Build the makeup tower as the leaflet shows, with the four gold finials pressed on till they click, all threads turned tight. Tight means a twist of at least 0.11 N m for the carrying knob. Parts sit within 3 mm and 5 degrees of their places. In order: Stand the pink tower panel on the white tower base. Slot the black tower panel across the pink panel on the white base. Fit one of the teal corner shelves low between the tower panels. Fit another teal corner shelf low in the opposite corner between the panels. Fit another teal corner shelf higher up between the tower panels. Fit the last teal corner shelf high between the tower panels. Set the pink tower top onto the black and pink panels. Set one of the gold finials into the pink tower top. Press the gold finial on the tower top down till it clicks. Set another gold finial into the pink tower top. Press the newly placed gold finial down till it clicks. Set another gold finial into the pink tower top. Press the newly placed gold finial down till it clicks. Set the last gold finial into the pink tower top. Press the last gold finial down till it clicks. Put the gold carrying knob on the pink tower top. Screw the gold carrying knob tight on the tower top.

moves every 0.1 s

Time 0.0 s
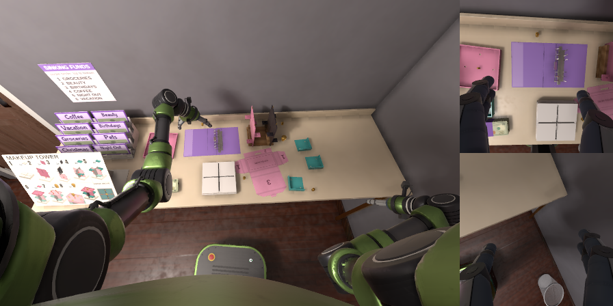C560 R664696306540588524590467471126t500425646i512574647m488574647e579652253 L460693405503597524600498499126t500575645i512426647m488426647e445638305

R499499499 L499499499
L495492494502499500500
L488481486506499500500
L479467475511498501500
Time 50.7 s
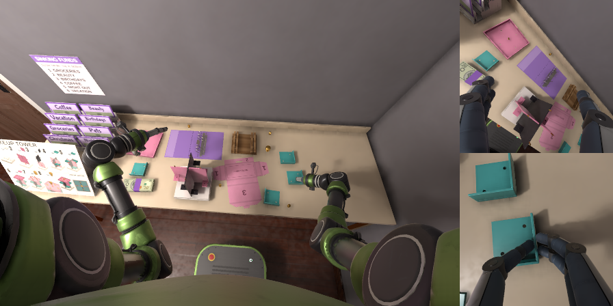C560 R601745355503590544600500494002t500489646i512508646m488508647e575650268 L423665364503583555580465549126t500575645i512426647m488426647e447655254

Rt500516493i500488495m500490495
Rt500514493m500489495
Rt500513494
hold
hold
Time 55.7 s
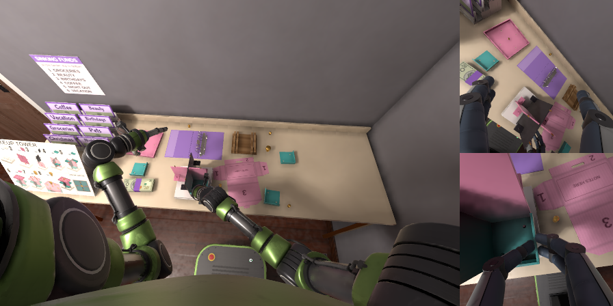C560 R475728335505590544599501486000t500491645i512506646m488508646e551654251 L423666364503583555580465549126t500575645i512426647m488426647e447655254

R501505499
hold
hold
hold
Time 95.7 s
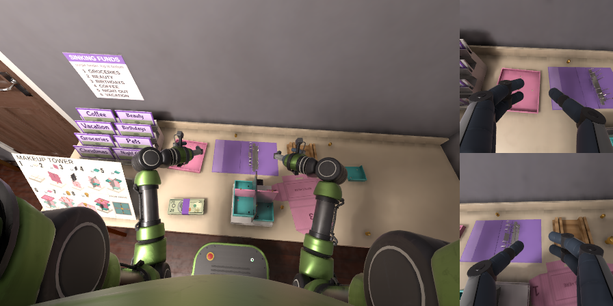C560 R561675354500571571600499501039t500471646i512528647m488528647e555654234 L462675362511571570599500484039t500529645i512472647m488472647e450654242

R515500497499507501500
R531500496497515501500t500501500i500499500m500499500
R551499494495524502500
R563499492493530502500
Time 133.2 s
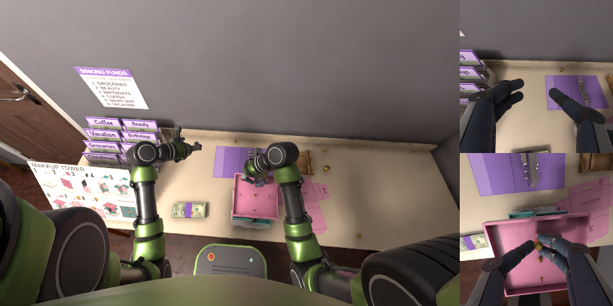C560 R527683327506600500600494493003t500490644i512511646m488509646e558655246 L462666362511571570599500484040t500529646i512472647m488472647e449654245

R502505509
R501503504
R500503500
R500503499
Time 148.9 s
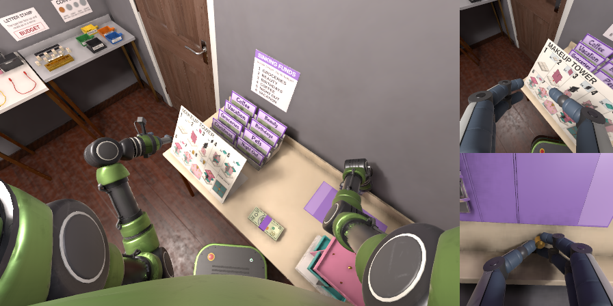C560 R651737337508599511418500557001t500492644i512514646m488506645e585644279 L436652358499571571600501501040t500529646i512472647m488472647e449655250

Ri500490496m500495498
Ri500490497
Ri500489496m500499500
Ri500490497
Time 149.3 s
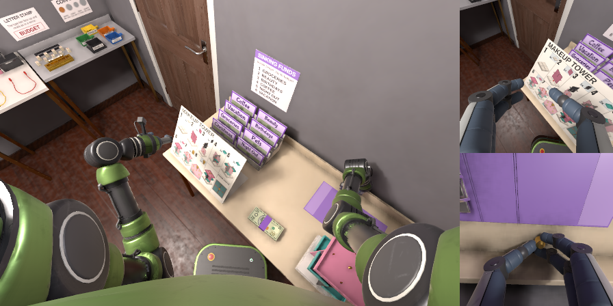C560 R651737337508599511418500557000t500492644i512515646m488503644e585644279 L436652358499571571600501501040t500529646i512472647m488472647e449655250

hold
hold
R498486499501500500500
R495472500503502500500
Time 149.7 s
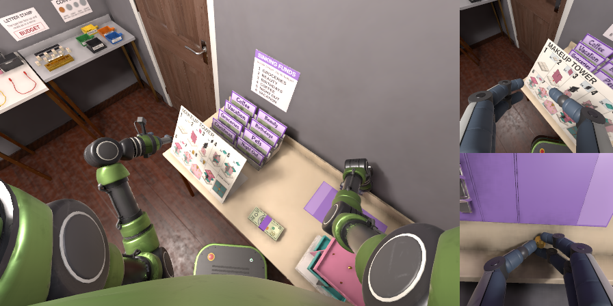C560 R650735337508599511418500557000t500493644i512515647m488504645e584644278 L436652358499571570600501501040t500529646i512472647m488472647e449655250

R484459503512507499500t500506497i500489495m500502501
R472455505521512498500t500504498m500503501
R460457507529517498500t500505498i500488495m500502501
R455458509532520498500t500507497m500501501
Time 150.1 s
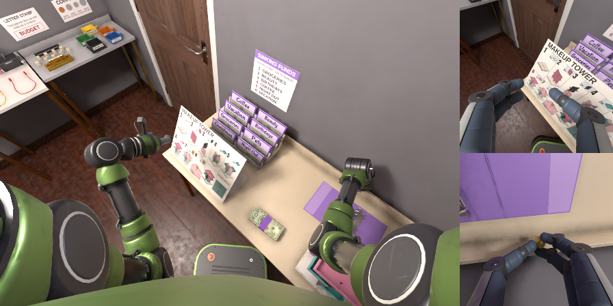C560 R642721339513594532426487566000t500492644i512514646m488504645e574651266 L436651358499571571600501501040t500529646i512472647m488472647e449655250

R452460511534521499500i500490496
R450460512534522501500
R448459513534522504500
R446457514534522507500
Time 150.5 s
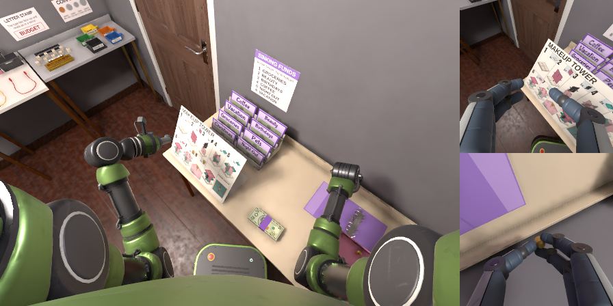C560 R626708345524576560445460573000t500492644i512514646m488504645e562655250 L436652358499571570600501501040t500529646i512472647m488472647e449655250

R444455515533521510500
R443454515532521513500
R442454516531520516500
R442453516529519519500
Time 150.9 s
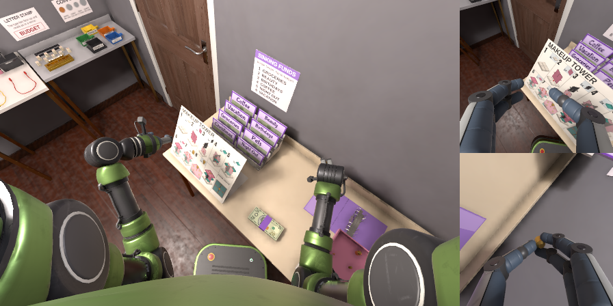C560 R607692351532554577470429563000t500492644i512515646m488504645e556655238 L437652358499571571600501501040t500529646i512472647m488472647e449655250

R442453517527518522500
R442453517526518524500
R442453518524517526500
R442453517522517528500
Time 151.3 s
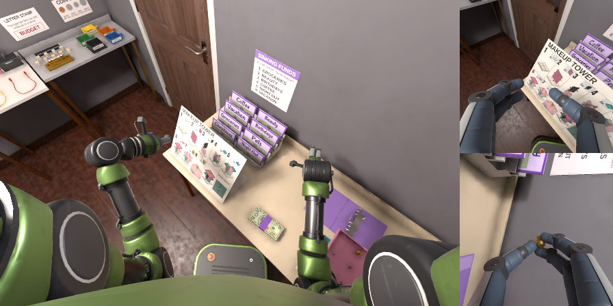C560 R588676357537540584503409542000t500492644i512515646m488504645e557654233 L436652358499571571600501501040t500529646i512472647m488472647e449655250

R442452518520516530500i500489496m500503502
R441452518518516531500
R438456516515516533500
R434463513511515535500
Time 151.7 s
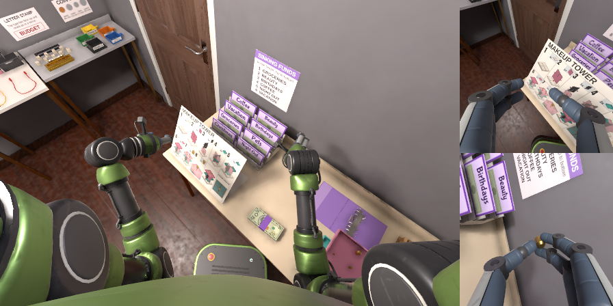C560 R568661362540537584541411519000t500493644i512515646m488504645e559655237 L436652358499571571600501501040t500529646i512472647m488472647e449655250

R430473508505515536500
R426483504500514536500
R424492500495513535500
R424499497491512534500
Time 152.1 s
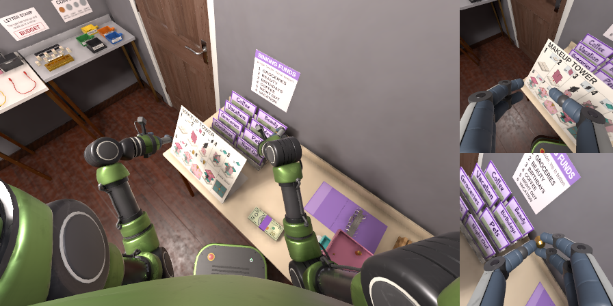C560 R544656364536552577575435509000t500493644i512515646m488504645e558655247 L437652358499571570600501501040t500529646i512472647m488472647e449655250

R424502496488512533500
R424504496484513531500
R424504496481514529500i500488495m500503501
R424504496477515527500
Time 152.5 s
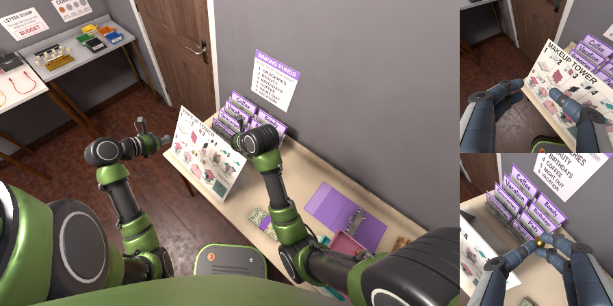C560 R519658362525575561594466504000t500493644i512514646m488504645e552653259 L437652358499571571600501501040t500529646i512472647m488472647e449655250

R424504496474516524500
R426503497471516521500
R428503497468517517500
R432503498467517514500
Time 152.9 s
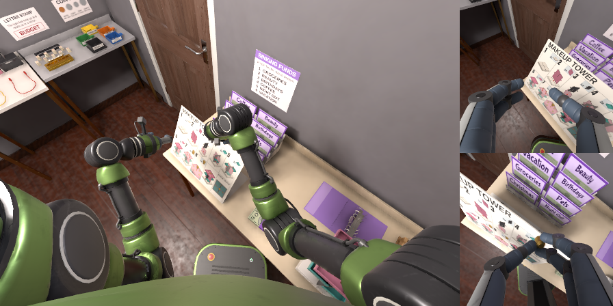C560 R494660361514595529599488493000t500493644i512514646m488504645e542648275 L437652358499571570600501501040t500529646i512472647m488472647e450655250

R437503498467516511500
R444503498469515509500
R454502497473512507500
R466501497479510505500
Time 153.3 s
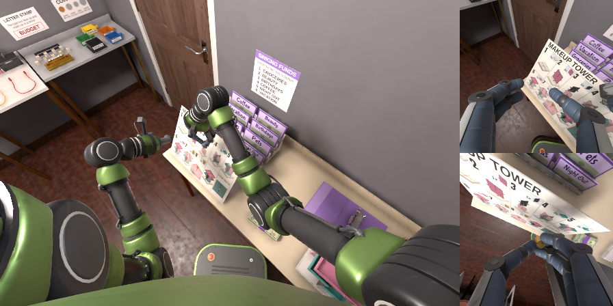C560 R476661360506600493598492479000t500493644i512514646m488504645e531638290 L437652358499571570600500501040t500529646i512472647m488472647e450655249

R480500498
R491499498494503502500t500505498i500489496m500504502
Rt500504499i500491497
hold
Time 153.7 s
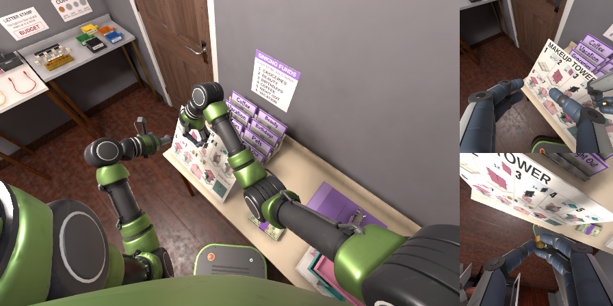C560 R471661359504599484597493476000t500492645i512514646m488504645e529634294 L437652358499571571600500501040t500529646i512472647m488472647e450655249

Ri500490496
hold
hold
R502500499
R503500499
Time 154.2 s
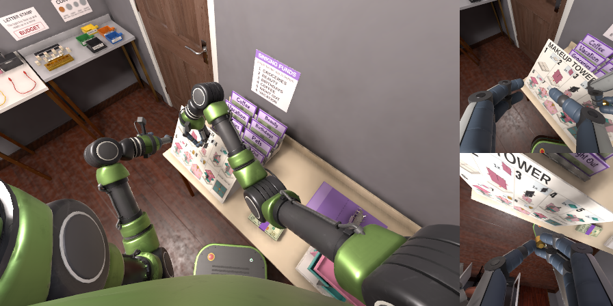C560 R471662359503599484597493476000t500492645i512514646m488504645e529634294 L437652358499571570600500501040t500529646i512472647m488472647e450655249

hold
R502500499
hold
hold
B499499500
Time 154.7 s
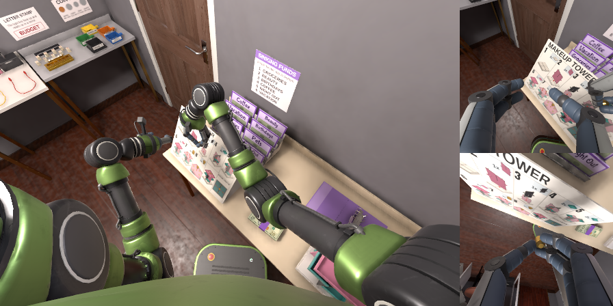C560 R472662359503599484597493476000t500492645i512514646m488504646e529635294 L437652358499571571600500501040t500529646i512472647m488472647e450655250

B496495500
B492490501
B487484501
B483479501
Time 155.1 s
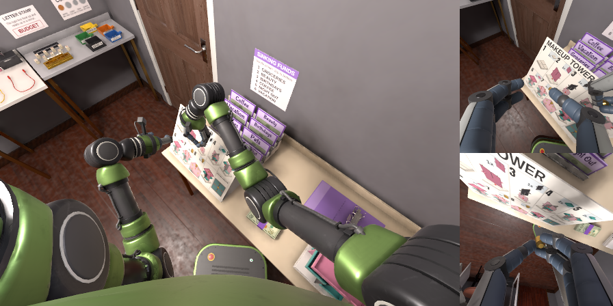C560 R473662359504599484597493476000t500492645i512514646m488504646e530635292 L437652357499571570600500501040t500529646i512472647m488472647e451655248

B479474501
B475470501
B471465502
B468461502
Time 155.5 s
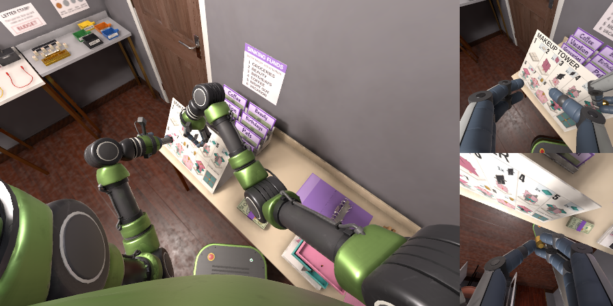C560 R472662359504599484597493476000t500492645i512514646m488504646e529635293 L437652358499571570600500501040t500529646i512472647m488472647e450655249

B466457502
B463454502
B460450503
B457447503
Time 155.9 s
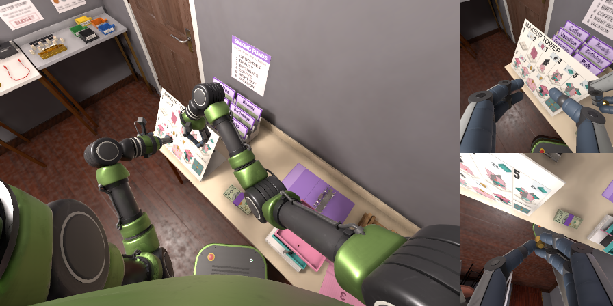C560 R472662359504599484597493476000t500492645i512514646m488504646e529635293 L437652358499571570600500501040t500529646i512472647m488472647e450655249

B456445502
B454444502
B453443503
B453442503
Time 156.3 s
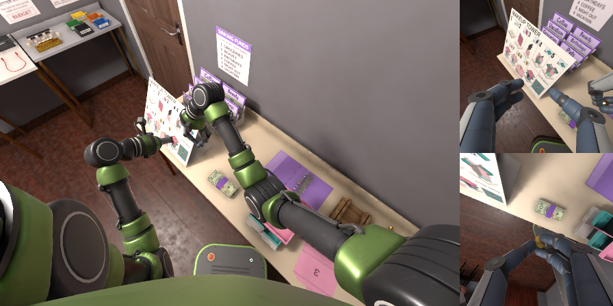C560 R472662359503599484597493476000t500492645i512514646m488504646e529635294 L437652358499571570600500501040t500529646i512472647m488472647e450655249

B453442503
B453442503
B453442503
R501499499 B455443502
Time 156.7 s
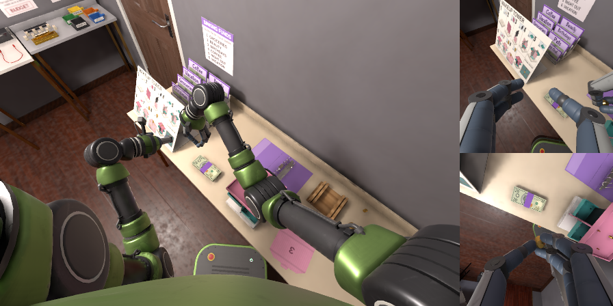C560 R472662359504599484597493476000t500492645i512514646m488504646e529635294 L437652358499571571600500501040t500529646i512472647m488472647e450655250

B456446502
B458448503
B460451503
B463454502
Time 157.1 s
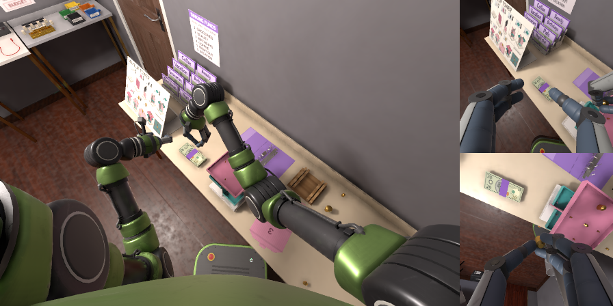C560 R472662360503599484597493476000t500492645i512514646m488504646e528634294 L436651358499571571600501501040t500529646i512472647m488472647e449655250

B465458502
B468461502
B472465502
B476470501
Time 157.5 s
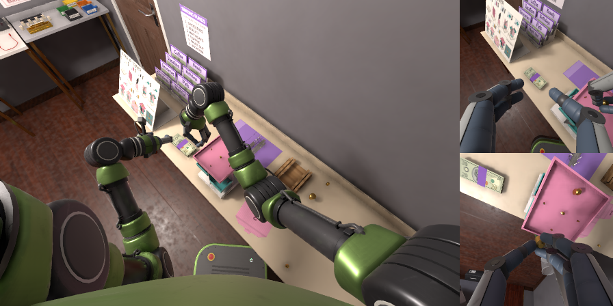C560 R472662360503599485597493476000t500492645i512514646m488504646e528634295 L436651358499571571600501501040t500529646i512472647m488472647e449655250

B480475501
B484480501
B488486501
B492491500
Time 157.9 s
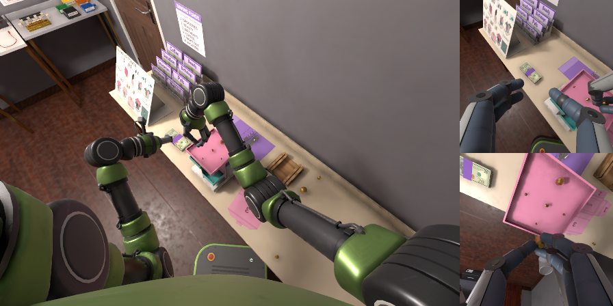C560 R471662360503599484597493476000t500492645i512514646m488504646e528634295 L436651359499571571600501501040t500529646i512472647m488472647e449655250

hold
hold
hold
hold
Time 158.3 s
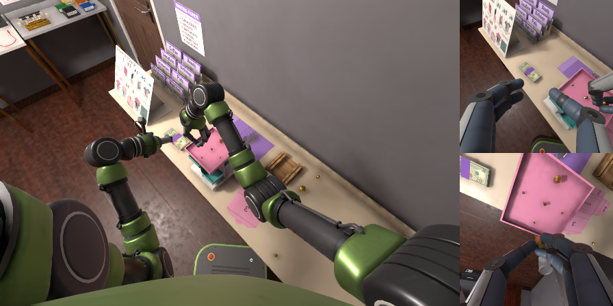C560 R472662360503599484597493476000t500492645i512514646m488504646e529634294 L437652358499571570600500501040t500529646i512472647m488472647e450655250

hold
hold
hold
hold
